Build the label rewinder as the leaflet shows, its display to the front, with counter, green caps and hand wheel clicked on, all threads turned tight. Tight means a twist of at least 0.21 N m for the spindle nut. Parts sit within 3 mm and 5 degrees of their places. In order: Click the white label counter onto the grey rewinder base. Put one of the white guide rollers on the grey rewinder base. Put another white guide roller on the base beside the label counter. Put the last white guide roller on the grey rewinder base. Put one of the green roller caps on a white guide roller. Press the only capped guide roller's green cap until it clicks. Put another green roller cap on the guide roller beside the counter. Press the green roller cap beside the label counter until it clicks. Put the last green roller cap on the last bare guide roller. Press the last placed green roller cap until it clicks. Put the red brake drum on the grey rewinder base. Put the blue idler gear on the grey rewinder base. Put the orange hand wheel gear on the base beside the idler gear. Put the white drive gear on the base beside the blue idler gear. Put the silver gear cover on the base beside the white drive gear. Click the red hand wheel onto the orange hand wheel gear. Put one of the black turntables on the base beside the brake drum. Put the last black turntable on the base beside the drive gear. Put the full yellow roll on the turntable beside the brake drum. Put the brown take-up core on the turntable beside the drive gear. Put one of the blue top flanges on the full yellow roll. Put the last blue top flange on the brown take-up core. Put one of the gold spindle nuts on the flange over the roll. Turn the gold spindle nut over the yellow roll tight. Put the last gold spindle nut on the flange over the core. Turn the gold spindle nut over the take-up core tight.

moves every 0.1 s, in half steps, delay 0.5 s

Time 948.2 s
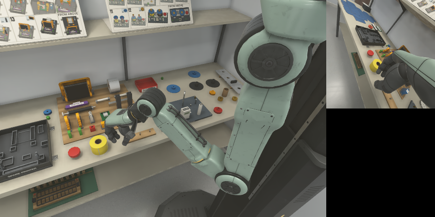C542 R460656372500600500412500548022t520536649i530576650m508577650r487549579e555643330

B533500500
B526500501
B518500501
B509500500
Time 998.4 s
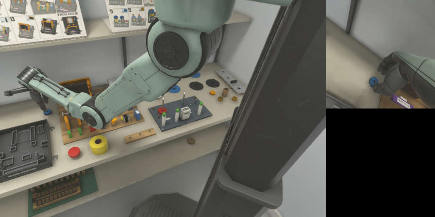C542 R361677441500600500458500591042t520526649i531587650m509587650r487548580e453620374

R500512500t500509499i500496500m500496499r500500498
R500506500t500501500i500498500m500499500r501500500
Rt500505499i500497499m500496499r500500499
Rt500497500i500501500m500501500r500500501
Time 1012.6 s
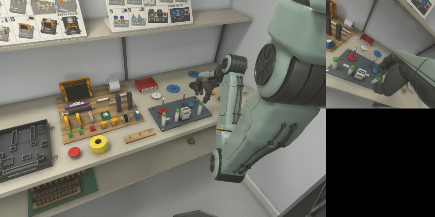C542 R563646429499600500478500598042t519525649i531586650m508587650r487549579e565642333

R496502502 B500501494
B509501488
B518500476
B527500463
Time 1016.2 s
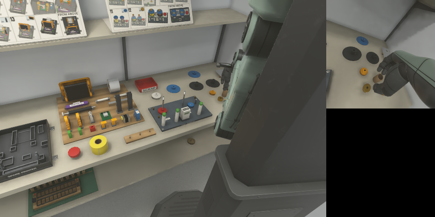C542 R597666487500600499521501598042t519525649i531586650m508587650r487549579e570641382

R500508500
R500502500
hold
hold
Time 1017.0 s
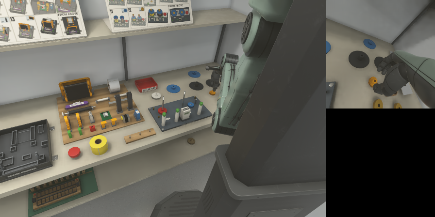C542 R588675496500600500517501599042t519525649i531586650m508587650r487549579e569640385

R500532500
R500530500
R500524500t500502500i500498500m500499500
R500518500t500503500
R501512498t501509498i499495499m500496499r500500498
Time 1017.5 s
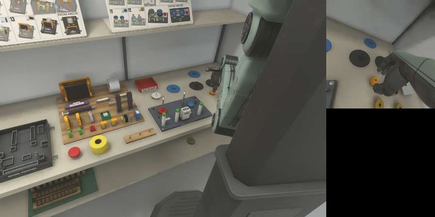C542 R588678496500600500516500599042t519525649i531586650m508587650r487549579e568640384

R500506500t500501500i500499500m500499500r500500501
R500502500
hold
Rt500500501i500499500m500499500
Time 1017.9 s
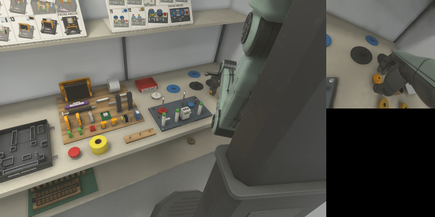C542 R588684496500600500516500599041t519526649i531585650m508586650r487549579e568641383

Rt500504500i500495500m500496500
Rt500505500
Rt500506500i500495500m500496500
Rt500501500i500499500m500496500
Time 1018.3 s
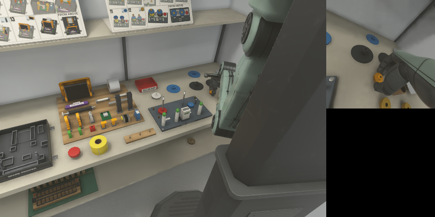C542 R588685496500600500516500599037t519528649i531584650m508585650r487549580e568641383

Rm500496501
Rt500505498i499497499m500499499r500500499
Rt501513497i499494498m500497498r500500497
Rt501514497r500500496
Rt502514497i499493498m499495498r500500496
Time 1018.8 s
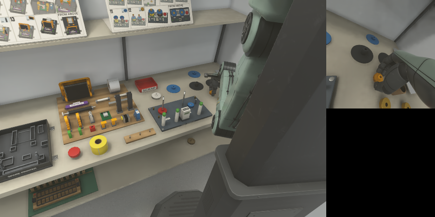C542 R588685496500600500516500599029t519532649i531580650m508580650r487549580e568641383

R500500500i499492498r500500497
Rt502514496m500494498r500500497
Ri499491498r500500497
R498498499t501515496r500501497
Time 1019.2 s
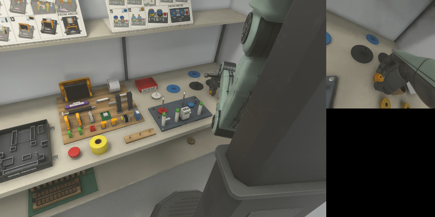C542 R588685496500600500516500599028t519533648i531579650m508579649r487549579e568641383

R491482492500494500500r500501497
R481466482500488500500r500501497
R465462466500478500500t502515496i498490498m499494498r500501497
R449466454500468500500t503516496m499493498
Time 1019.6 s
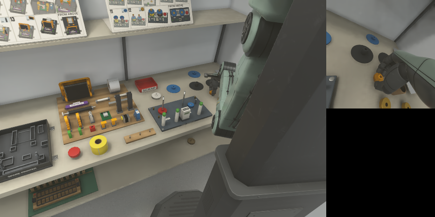C542 R588685496500600500516500599026t519534648i531579650m508579649r487549574e568641383

R442472446500462500500t503518495i498489497m500492497r500501498
R442476446499462502500r500501499
R442480446499462502500
R443482445499462502500
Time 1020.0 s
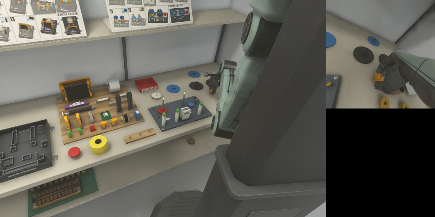C542 R585680493501600500510500600026t519534648i532579650m508579649r487550570e567641379

R443482445499462502500
R444486447499464502500
R453494456499472502500
R466502468497480501500
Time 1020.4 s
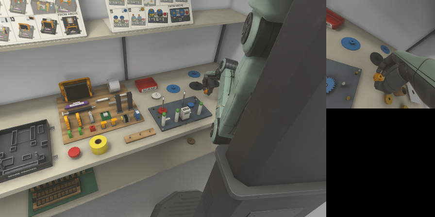C542 R573674481501600501482499598025t519534648i531579650m508578649r486551568e565643371

R482510483497488501500
R493512496499494502500
R500508500
hold
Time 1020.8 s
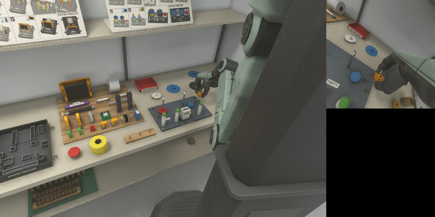C542 R560671470501600501456499590025t519534648i531579650m508578649r486551568e563644364

hold
hold
hold
R500504500
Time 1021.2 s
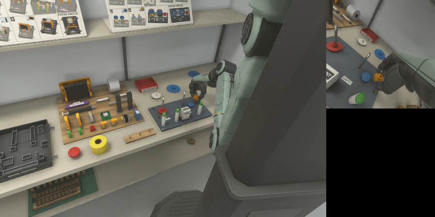C542 R557673466500600501449500586025t519534648i531579650m508578649r486551568e563644363

R503508499
R501512498
R500512500
R500514500
R500512500
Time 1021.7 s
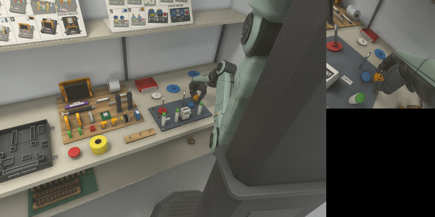C542 R557673466500600500450500586025t519534648i531579650m508578649r486551568e563644363

hold
hold
hold
R500516500
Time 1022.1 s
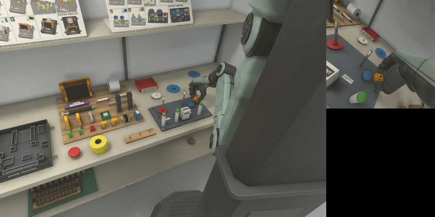C542 R557676466500600500449500586025t519534648i531579650m508578649r486551568e563644362

R500530500
R500528500
R500516500
R500508500
hold
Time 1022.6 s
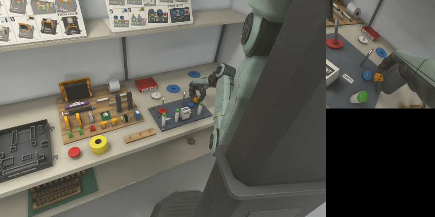C542 R557676466500600500449500586025t519534648i531579650m508578649r486551568e563644361

hold
Rt501509498i499494499m500497499
Rt500499500i500499500m500499500
Ri500501500m500501500
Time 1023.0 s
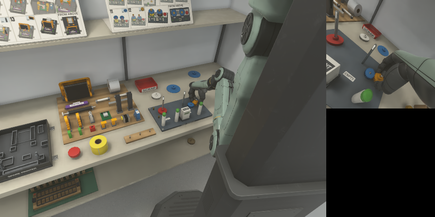C542 R557682466500600500449500586025t519534648i531579650m508578649r486551568e563644360

hold
Rt500500499i500501500m500501500
Rt500499500i500501500m500502500
Rt500495500i500505500m500506500r500500501
Rt500493500i499508499m500508500r500498505
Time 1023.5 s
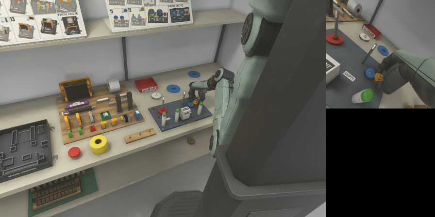C542 R557682466500600500450500586027t519533649i532579650m508579649r486551568e563644360

Rt500495500i499506499m500505500r500499506
Ri499502500m500501500r500499506
Rr500499506
Rt501500500r500499505
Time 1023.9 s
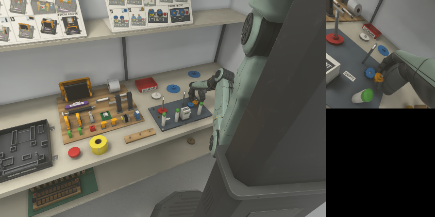C542 R557682466500600500450500586031t519531648i532581650m508581649r486551568e563644360

Ri500499500r500499504
Rm500500501
hold
R500486500
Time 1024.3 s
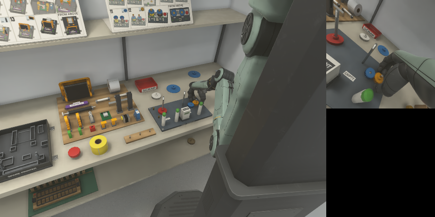C542 R557682466500600500449500586043t519526648i531587650m508587649r487550574e563644360

R496460502500496500500
R482442509500492500500t500496501i500504500m500504500
R456440518500486500500t500493501i500508500m500508500
R431452530500478500500t500491500i500509500m500509500
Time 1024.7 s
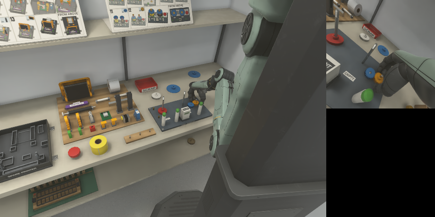C542 R557682466500600500450500586042t520525648i531586650m508587650r487548579e563644360

R411470539497476501500
R401484542497476501500
R397492541499474502500
R396500536501474503500
